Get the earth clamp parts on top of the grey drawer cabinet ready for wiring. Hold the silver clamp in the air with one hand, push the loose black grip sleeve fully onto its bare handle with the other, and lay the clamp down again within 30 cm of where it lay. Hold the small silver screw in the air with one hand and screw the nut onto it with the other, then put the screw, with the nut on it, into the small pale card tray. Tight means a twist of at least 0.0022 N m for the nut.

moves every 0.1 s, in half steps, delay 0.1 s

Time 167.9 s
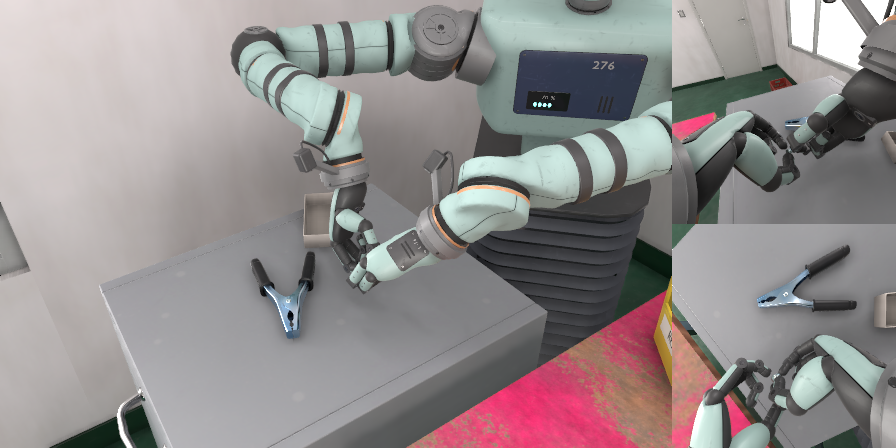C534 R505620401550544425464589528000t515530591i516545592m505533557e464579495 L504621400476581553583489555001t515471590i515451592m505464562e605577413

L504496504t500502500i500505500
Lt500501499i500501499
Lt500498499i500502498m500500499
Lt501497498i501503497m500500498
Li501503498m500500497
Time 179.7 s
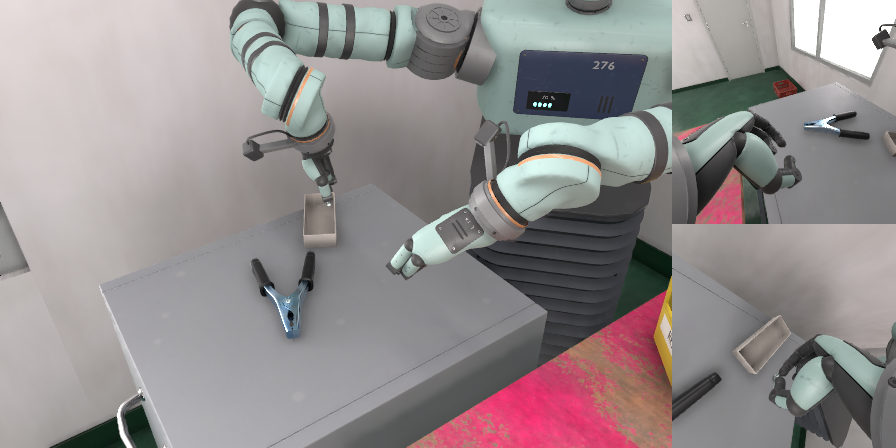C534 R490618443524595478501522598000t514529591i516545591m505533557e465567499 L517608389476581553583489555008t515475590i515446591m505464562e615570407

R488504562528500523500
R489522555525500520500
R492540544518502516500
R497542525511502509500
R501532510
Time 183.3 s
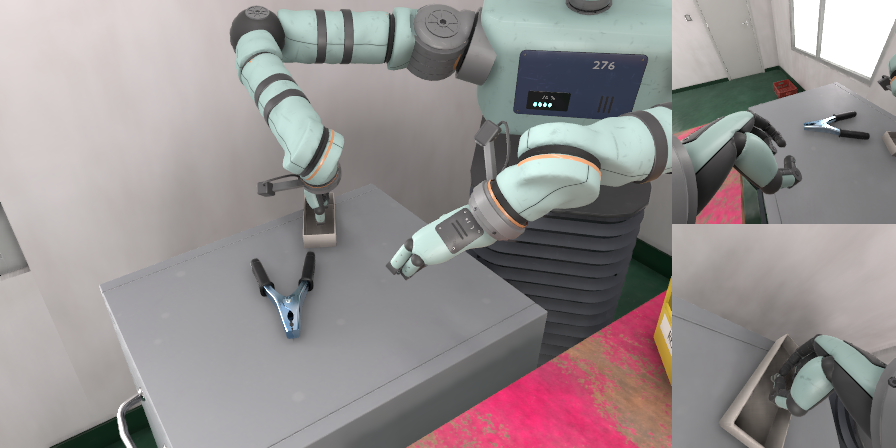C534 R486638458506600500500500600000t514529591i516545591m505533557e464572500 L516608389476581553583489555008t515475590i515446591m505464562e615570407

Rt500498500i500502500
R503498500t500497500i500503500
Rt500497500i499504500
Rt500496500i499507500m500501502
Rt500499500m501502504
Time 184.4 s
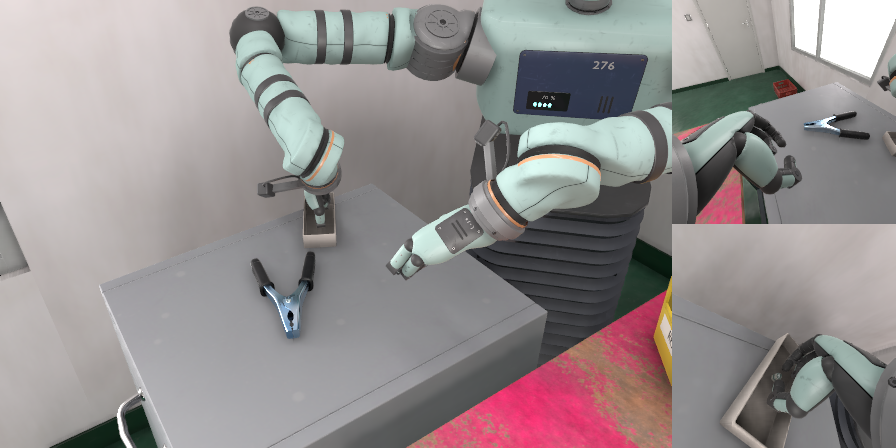C534 R486638458506600500500500600007t514525590i515554592m505536562e464573499 L516608389476581553583489555008t515475590i515446591m505464562e615570407

R501474501
R503456503
R503440503
R503426500
R503420500
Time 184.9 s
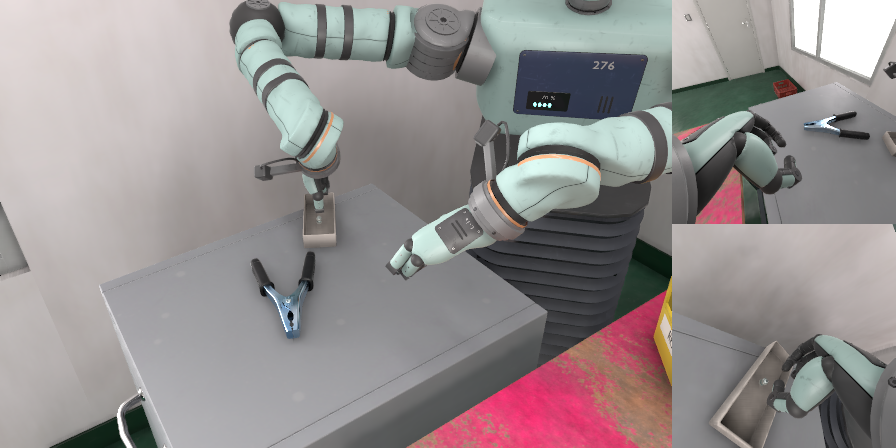C534 R486629458506600499500501600007t514525590i515554592m505536562e464569501 L516608389476581553583489555008t515475590i515446591m505464562e615570407

R503436500
R503460503
R501480501
hold
hold
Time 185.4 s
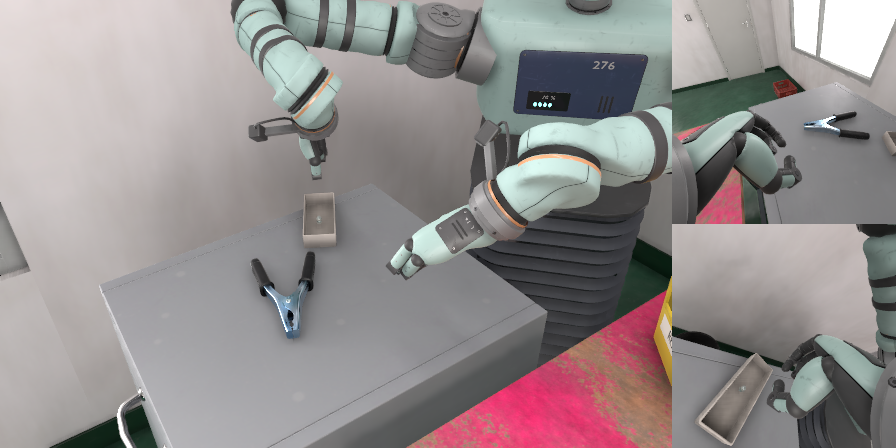C534 R486616458506600499500500600007t514525590i515554592m505536562e465563503 L516608389476581553583489555008t515475590i515446591m505464562e615570407

hold
hold
hold
hold
hold
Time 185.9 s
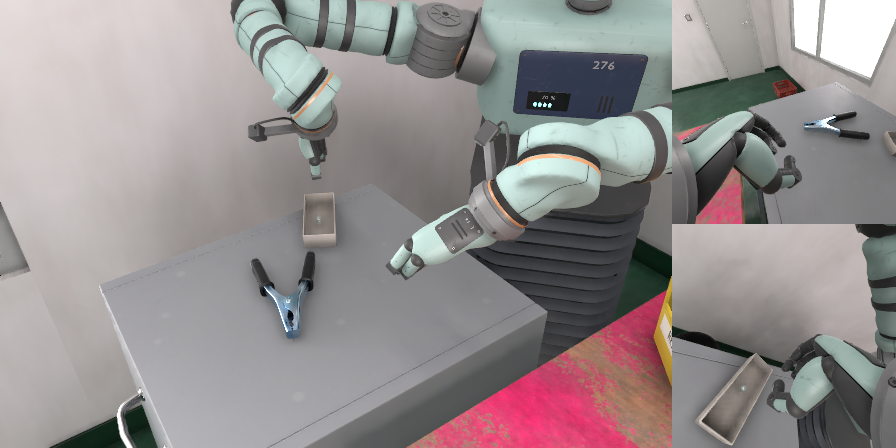C534 R486616458506600500500500600007t514525590i515554592m505536562e465563503 L516608389476581553583489555008t515475590i515446591m505464562e615570407

hold
hold
hold
hold
hold
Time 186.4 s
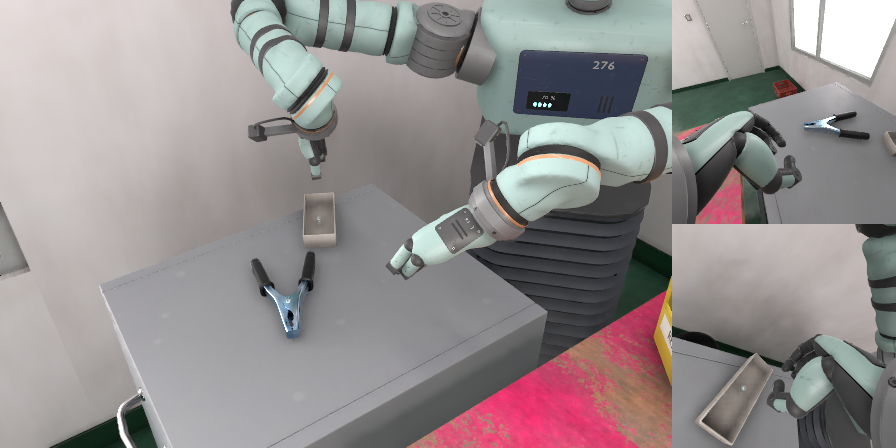C534 R486616458506600500500500600007t514525590i515554592m505536562e465563503 L516608389476581553583489555008t515475590i515446591m505464562e615570407

done
